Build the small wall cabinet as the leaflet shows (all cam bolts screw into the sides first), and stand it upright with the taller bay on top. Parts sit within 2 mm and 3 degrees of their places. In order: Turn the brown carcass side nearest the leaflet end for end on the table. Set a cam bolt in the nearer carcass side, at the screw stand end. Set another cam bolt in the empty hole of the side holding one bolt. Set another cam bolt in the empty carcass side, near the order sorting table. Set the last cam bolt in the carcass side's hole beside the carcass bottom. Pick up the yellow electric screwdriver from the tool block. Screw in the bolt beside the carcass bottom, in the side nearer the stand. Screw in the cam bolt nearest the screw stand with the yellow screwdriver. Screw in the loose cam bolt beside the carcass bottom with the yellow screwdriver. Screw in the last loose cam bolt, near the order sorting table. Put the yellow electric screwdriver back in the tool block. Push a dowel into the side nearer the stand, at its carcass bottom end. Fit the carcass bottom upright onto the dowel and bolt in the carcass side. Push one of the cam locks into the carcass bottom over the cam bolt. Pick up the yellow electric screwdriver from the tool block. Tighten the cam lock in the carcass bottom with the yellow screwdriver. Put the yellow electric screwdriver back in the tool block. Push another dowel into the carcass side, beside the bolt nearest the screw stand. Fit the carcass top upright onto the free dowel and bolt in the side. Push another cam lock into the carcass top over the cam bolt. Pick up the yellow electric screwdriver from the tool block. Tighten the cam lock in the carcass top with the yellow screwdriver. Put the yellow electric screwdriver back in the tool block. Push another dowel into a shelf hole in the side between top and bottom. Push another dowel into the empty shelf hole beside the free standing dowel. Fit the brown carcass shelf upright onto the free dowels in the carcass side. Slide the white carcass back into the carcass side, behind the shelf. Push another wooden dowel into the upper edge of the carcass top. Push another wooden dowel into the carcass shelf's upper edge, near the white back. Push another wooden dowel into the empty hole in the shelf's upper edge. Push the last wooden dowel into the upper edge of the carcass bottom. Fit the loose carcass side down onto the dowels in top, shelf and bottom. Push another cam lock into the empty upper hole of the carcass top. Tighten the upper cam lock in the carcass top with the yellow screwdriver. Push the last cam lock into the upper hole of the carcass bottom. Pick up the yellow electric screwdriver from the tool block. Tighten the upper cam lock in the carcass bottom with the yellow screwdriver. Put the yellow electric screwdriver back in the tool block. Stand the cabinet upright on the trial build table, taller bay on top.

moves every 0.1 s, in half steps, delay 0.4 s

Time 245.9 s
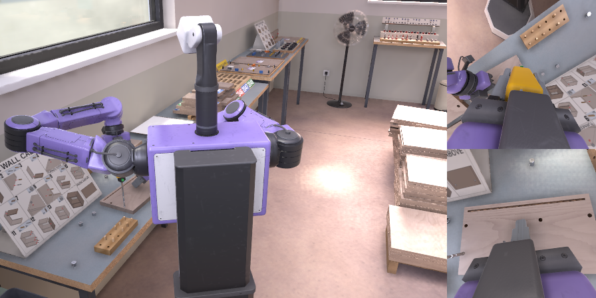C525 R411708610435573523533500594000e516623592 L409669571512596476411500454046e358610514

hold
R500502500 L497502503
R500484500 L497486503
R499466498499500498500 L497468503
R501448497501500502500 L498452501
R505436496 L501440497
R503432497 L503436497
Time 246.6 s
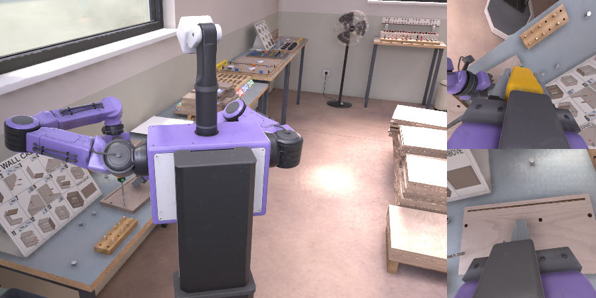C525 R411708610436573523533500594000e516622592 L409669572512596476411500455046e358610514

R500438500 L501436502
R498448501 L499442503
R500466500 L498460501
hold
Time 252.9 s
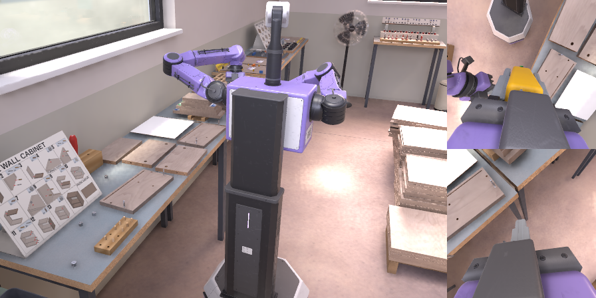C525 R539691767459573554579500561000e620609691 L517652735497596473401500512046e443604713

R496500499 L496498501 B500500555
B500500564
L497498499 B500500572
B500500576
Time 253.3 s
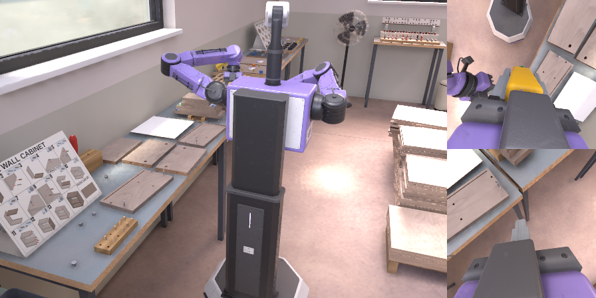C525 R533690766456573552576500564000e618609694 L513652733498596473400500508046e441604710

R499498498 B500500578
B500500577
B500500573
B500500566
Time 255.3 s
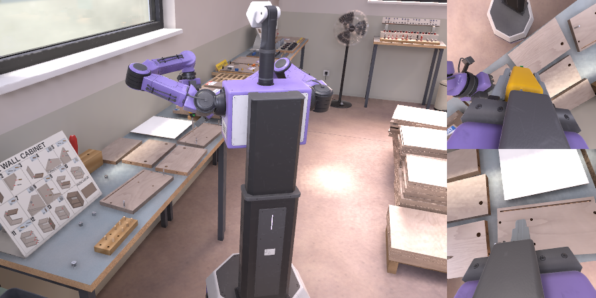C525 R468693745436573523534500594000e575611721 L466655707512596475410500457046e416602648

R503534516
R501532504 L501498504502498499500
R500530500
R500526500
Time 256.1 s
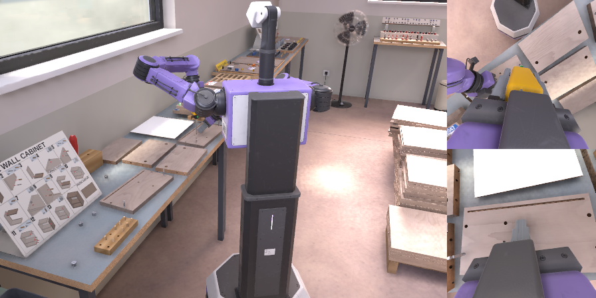C525 R470708760436574522533500594000e576630723 L469662721512596476410500456046e421598662

hold
hold
hold
hold
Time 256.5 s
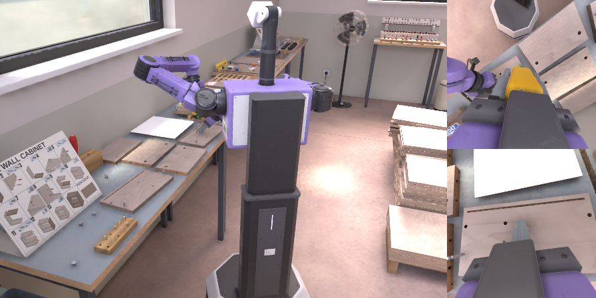C525 R470708760436573523533500594000e576631723 L470662720512596476410500456046e421597662

L495500506
L494500508
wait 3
L495512506
L494522508
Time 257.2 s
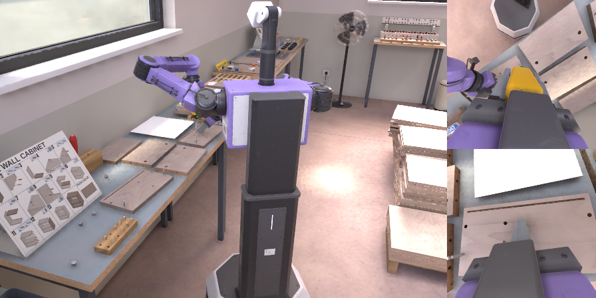C525 R470708760436573523533500594000e576631723 L469662721512596476410500456046e421598662

L494526508500502500500
L496522508
L497516505
L497514503
L497514505
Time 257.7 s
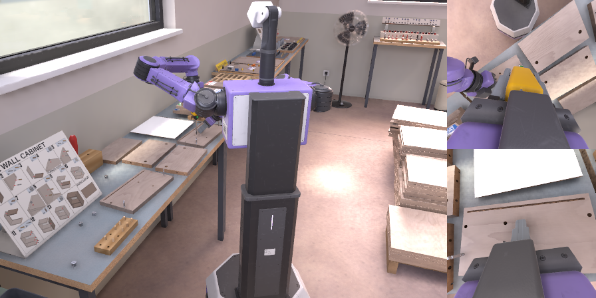C525 R470708760436573523533500594000e576631723 L469663721512596476410500456046e421598663

L497514505
L497514505
hold
hold
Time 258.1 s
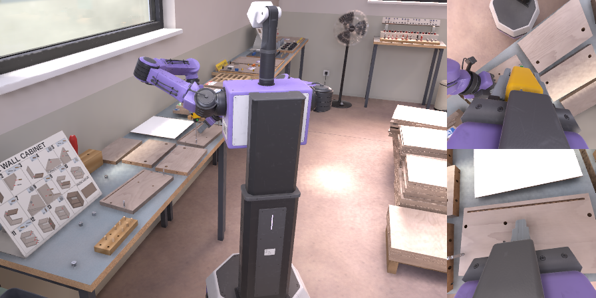C525 R470708760436573523533500594000e576631723 L469667721512596476410500457046e421599663

hold
hold
hold
hold
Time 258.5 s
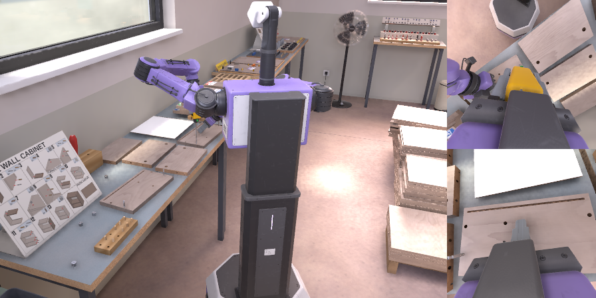C525 R470708760435573523533500594000e576631723 L469667721512596476410500457046e421599664

hold
L495510506
L495514506
L495518506
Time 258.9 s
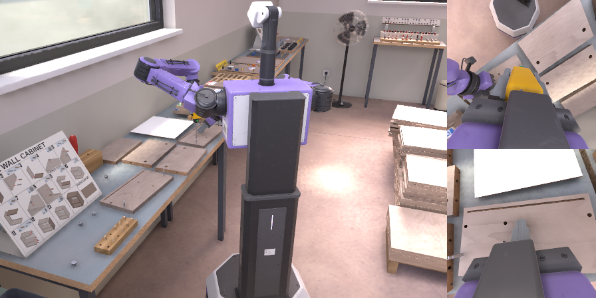C525 R470708760435573523533500594000e576631723 L469667721512596476410500457046e421599664

hold
L495520504
hold
L495520504
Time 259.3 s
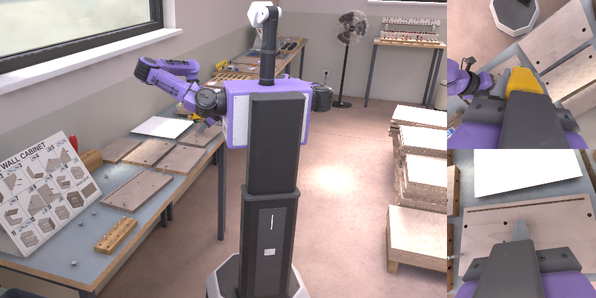C525 R470708760435573523533500594000e576631723 L469667721512596476410500457046e421599664

hold
L495520506
L495520506
L495520506
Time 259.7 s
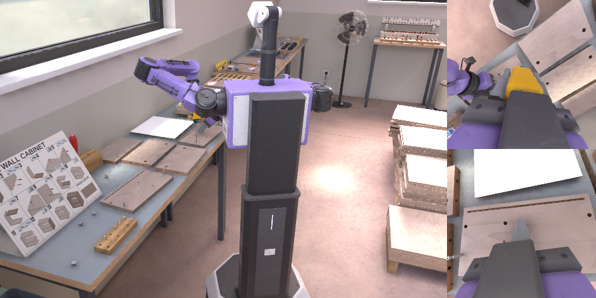C525 R470708760435573523533499594000e576631723 L469668721512596476410500456046e421599664

hold
L495520506
hold
L495520506
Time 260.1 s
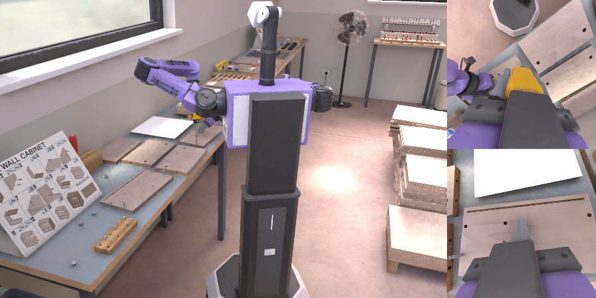C525 R470708760435573523533499594000e576631723 L469668721512596476410500456046e421600664

hold
L495520504
hold
L495520504
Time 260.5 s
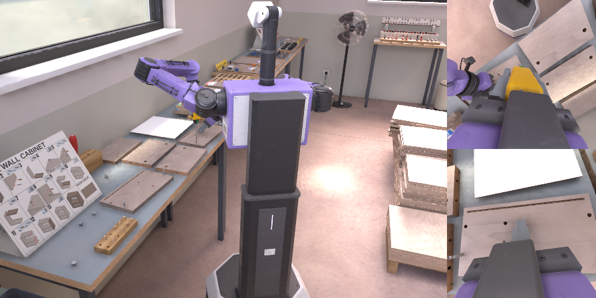C525 R470708760435573523533499594000e576631723 L469668721512596476410500456046e421600664

L495520506
L495520506
L495522506
L495520506502502499500
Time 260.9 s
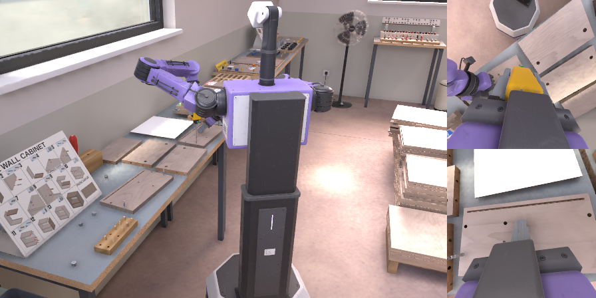C525 R470708760435573523533499594000e576631723 L469669721512596476410500456046e421600664

hold
L495520506
hold
L495522506
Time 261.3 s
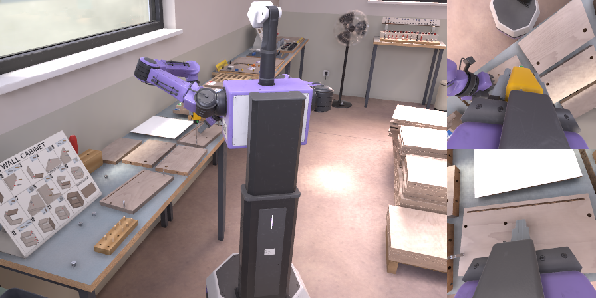C525 R470708760435573523533499594000e576631723 L469669721512596476410500456046e421600664

hold
hold
L495520504
hold
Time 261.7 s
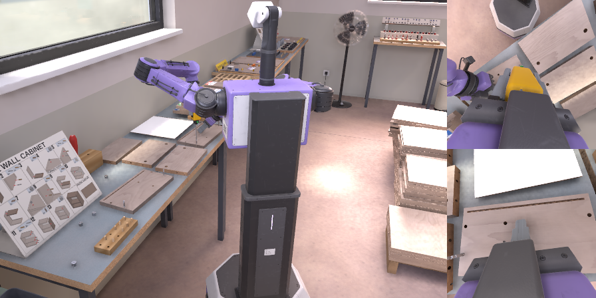C525 R470708760435573523533499594000e576631723 L469669721512596476411500455046e421600664

hold
L495522506
hold
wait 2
L495520504
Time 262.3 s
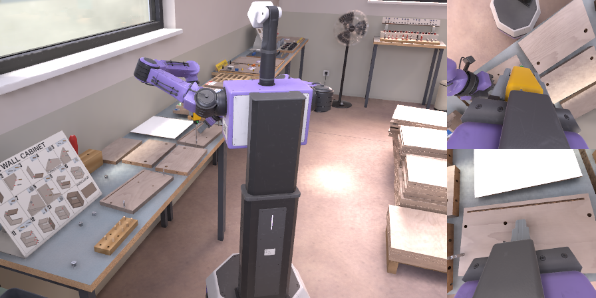C525 R470708760435573523533499594000e576631723 L469669721512596476411500455046e421600664

hold
L495522504
hold
hold
L495504506
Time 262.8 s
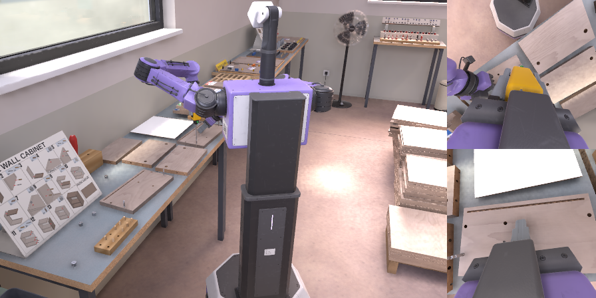C525 R470708760435573523533499594000e576631723 L469669721512596476411500455046e421600664

L495486506
L496468508
L495454512502496499500
L492448528500486500500
L489450552500476500500
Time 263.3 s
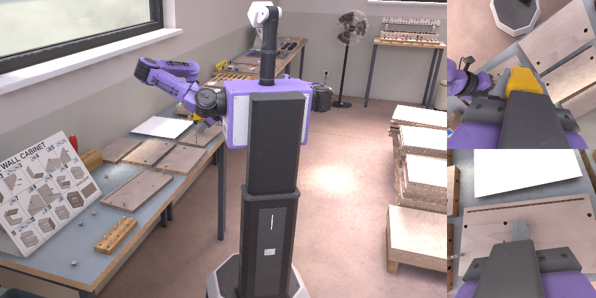C525 R470708760435573523533500594000e576631723 L469669721512596476410500456046e421600664

L483456587498458501500
L484464616500442500500
L488476634500430500500
L496486642502424499500e556490577
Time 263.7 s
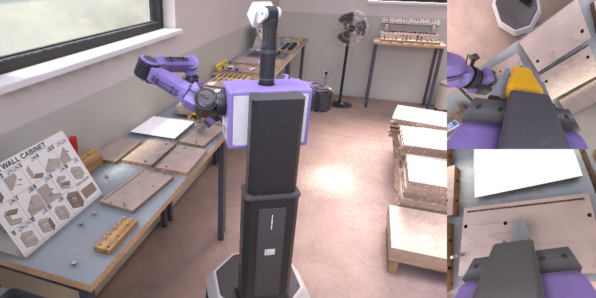C525 R470708760436573523533500594000e576631723 L468661724513596477412501452046e422597663

L512494639502420499500e561498579
L528498634502420499500e564502576
L547500623500420500500
L564504616500420500500
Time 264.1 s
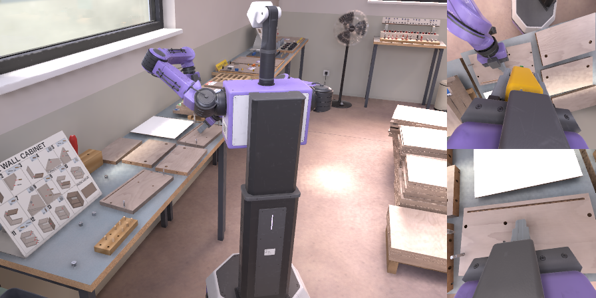C525 R470708760436573523533500594000e576631723 L466655743520596482433500426046e429592672

L582508608502420499500
L595512600502420499500
L604520589502424499500
L604528576502430499500
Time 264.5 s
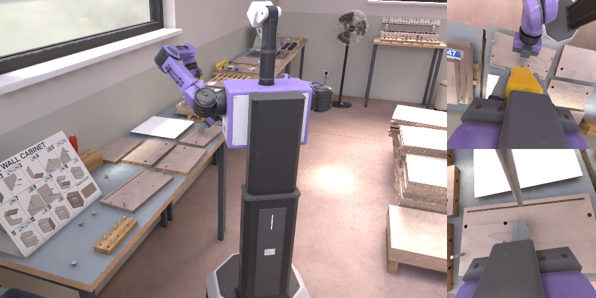C525 R470708760436573523533500594000e576630723 L471654765526596493475500403046e440592685

L585536557502446499500
L559538540500464500500
L528530523500480500500
L510518512
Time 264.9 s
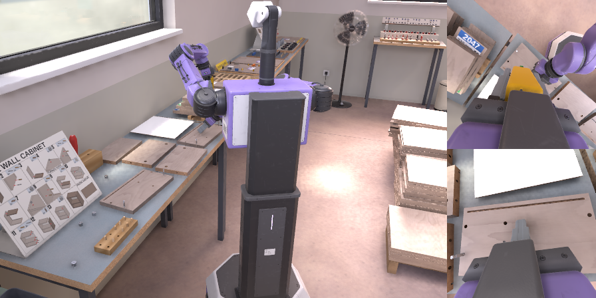C525 R470708760436573523533500594000e576631723 L488656781526596506521501402046e455592696

hold
hold
hold
hold
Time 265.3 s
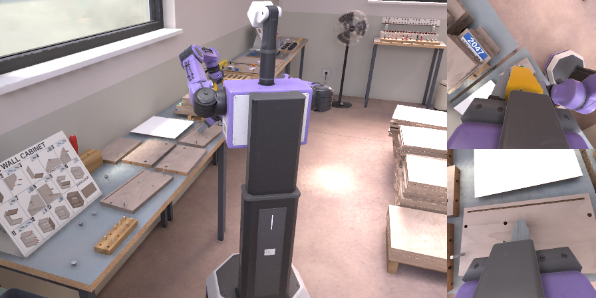C525 R470708760435573523533500594000e576631723 L498662787524596512541501409046e465594701

hold
hold
L497504503
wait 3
L495514506497498499500
L494524506497496497500
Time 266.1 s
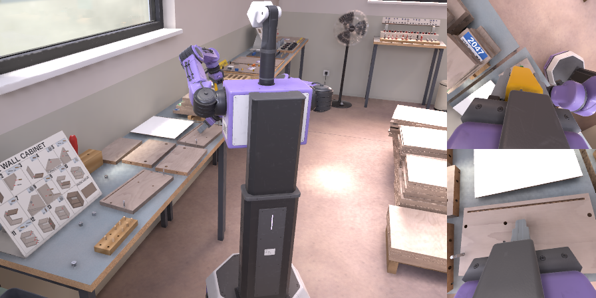C525 R470708760436573523533500594000e576631723 L498662787524596512542501409046e466594701

L494530506
L493524504
L495520504
L497516503
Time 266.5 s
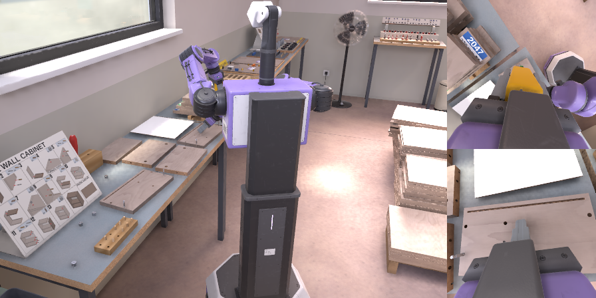C525 R470708760436573523533500594000e576631723 L498664787524596512543500410046e466595701

L499514503
hold
L497514505
hold
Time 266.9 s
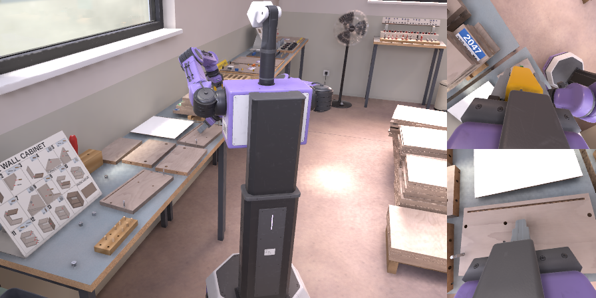C525 R470708760436573523533500594000e576631723 L498667788525596512544500410046e465597702

hold
hold
hold
hold
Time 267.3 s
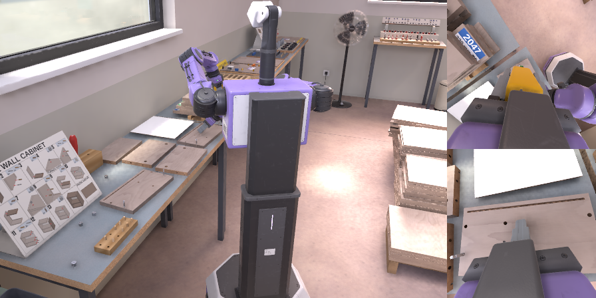C525 R470708760436573523533500594000e576631723 L498667788525596512544500410046e465597702

hold
hold
hold
L499514504
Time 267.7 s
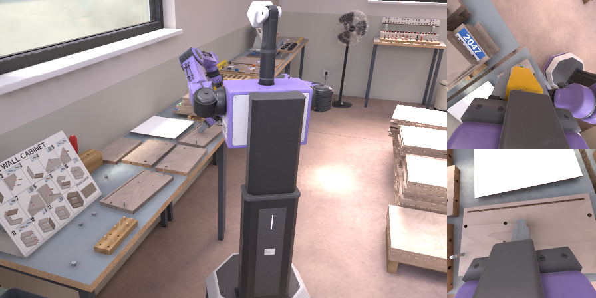C525 R470708760436573523533500594000e576631723 L498667788525596512544500410046e465597702

L499520504
L497524503
L497526503
L497528503
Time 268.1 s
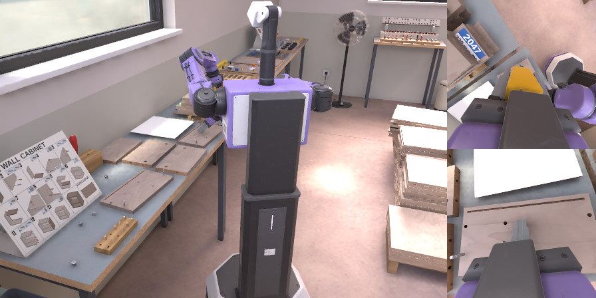C525 R470708760436573523533500594000e576631723 L498667788525596512544500410046e465597702

L497530505
hold
hold
L499530504
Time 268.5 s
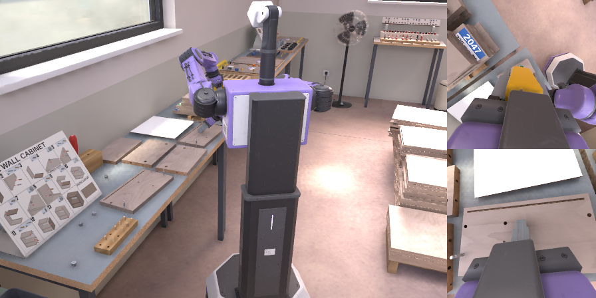C525 R470708760436573523533499594000e576631723 L498667787525596513544500410046e465597702

hold
hold
L499530504
hold
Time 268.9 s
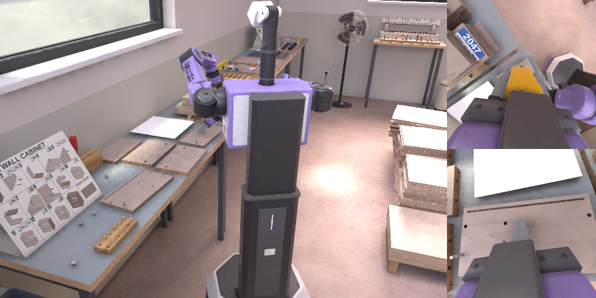C525 R470708760436573523533499594000e576631723 L498668787525596512544500410046e465597702

hold
L497528505
L497530505
hold
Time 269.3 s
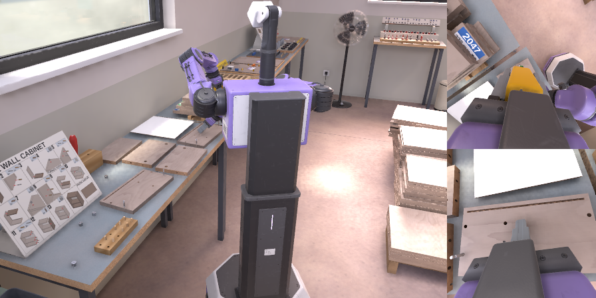C525 R470708760436573523533499594000e576631723 L498668787524596513545500411046e465597702

hold
L499530504
hold
L499530504
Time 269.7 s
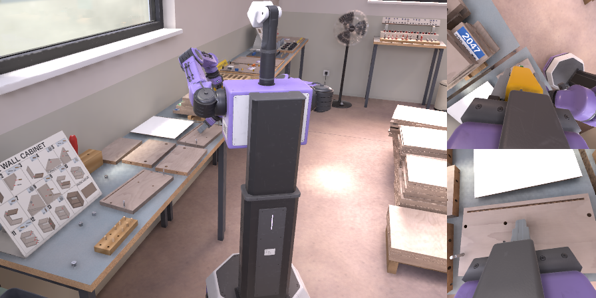C525 R470708760436573523533499594000e576631723 L498669787525596513545500411046e465597702

hold
L499530504
hold
L499530504
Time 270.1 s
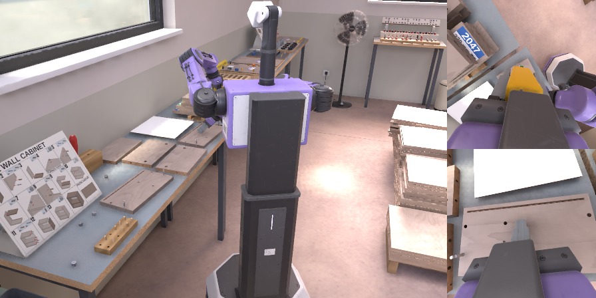C525 R470708760436573523533499594000e576631723 L498669787525596513545500411046e465597702

hold
L499530504
L499532504
hold
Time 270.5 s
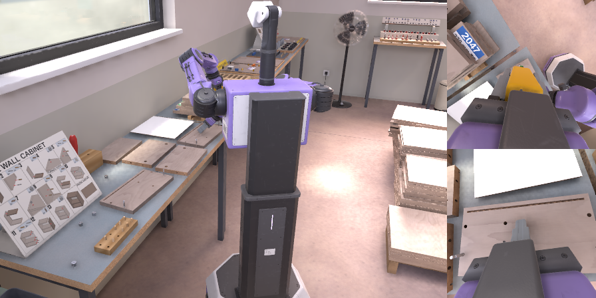C525 R470708760436573523533499594000e576631723 L498669787524596513545500411046e465597702

hold
hold
hold
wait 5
L499530504
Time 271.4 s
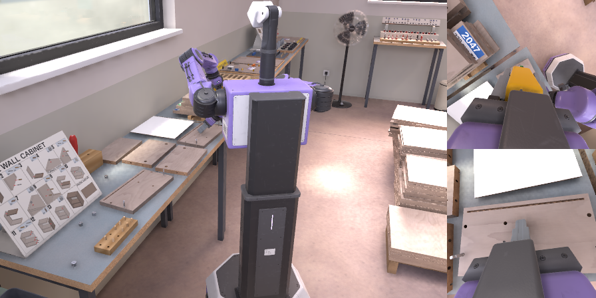C525 R470708760436573523533499594000e576631723 L498669787524596513546500411046e465597702

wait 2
R500500500 L497514505
R502476499497500499500 L497496505
R510454499e523460514 L497480505
R525438500501500502500e540446515 L499462503
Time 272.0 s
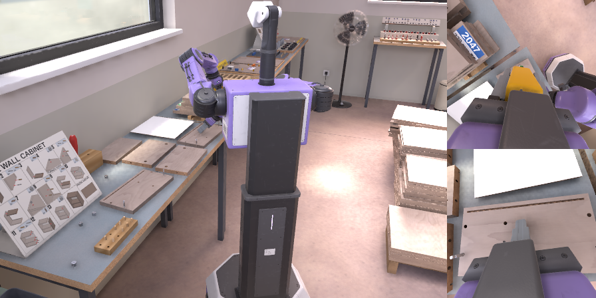C525 R470708760436573523533499594000e576631723 L498669787524596513546500411046e465597702

R555430495 L501442497
R584426493 L503432495
R611422492 L501432497
R628420493e625412505 L501440502
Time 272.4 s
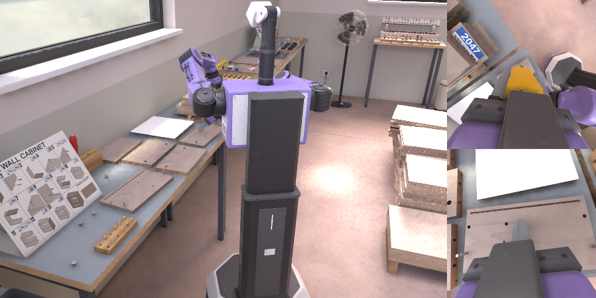C525 R471702760436573523533500594000e579625725 L497667789525596510544498410046e465597702

R636418493e641424493 L501460502
R640416492e648440483
R639416490e650454471
R639414490e653470460
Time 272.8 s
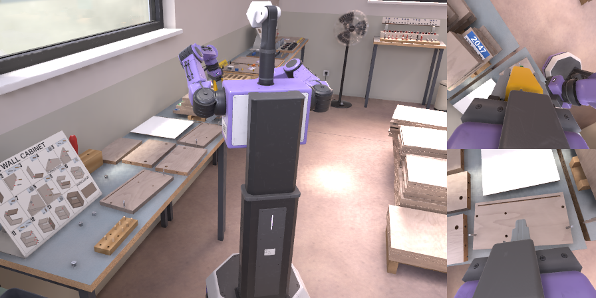C525 R488688759435573523533499594000e595609727 L497656788525596511544499410046e466593700

R639416490e654486449
R639416490e650500438
R638416492e643512428
R640416492e634522418
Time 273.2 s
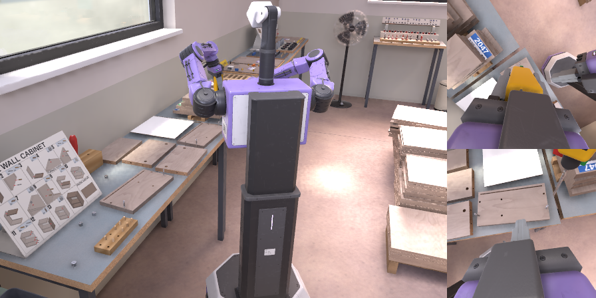C525 R510675759435573523533499594000e615601724 L497653788525596511544499410046e466592700

R638416492e621528412
R637416490e609534407
R637416490e594542407
R638414492
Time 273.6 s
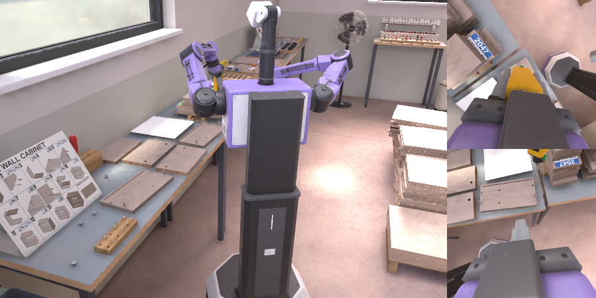C525 R537659757435573524533499594000e647600711 L497654788525596511544499410046e466592700

R640416492
R638414492
R634418493
R626422494
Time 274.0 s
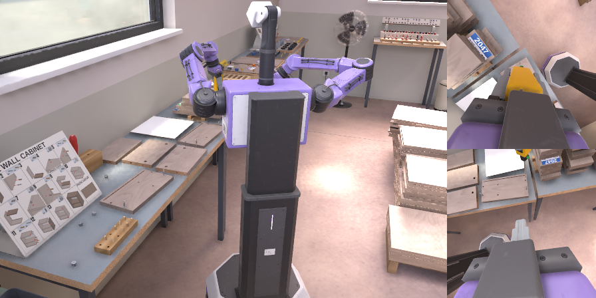C525 R561644756435573523533499594000e665607695 L497654788525596511544499410046e466592700

R605436494
R580452496
R547472498
hold
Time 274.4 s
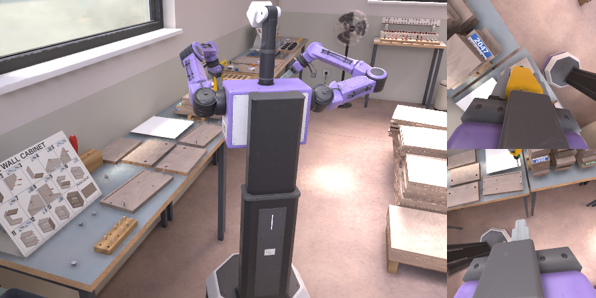C525 R581631755435573523533499594000e672613684 L497654788525596511544499410046e466592700

hold
hold
hold
hold
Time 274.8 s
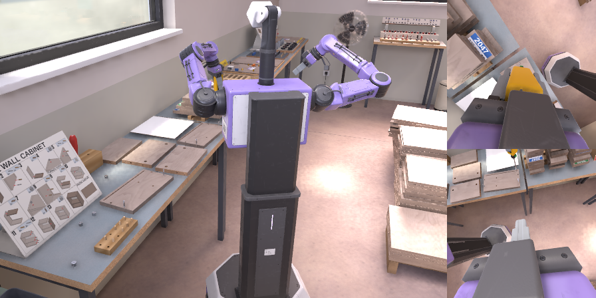C525 R594623755435573523533500594000e674617679 L497654788525596511544499410046e466592700

hold
L501496497
L503494495
L502494493
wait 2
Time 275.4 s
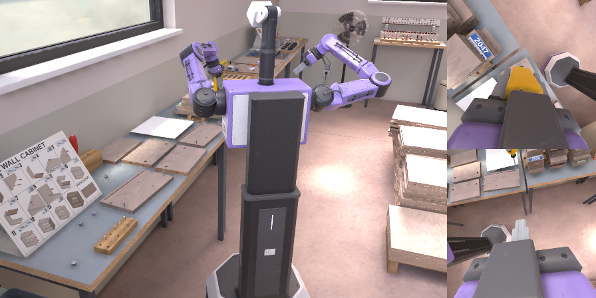C525 R595623755436573523533500594000e674616679 L497654788525596511544499410046e466592700

hold
hold
B500500504
B500500513
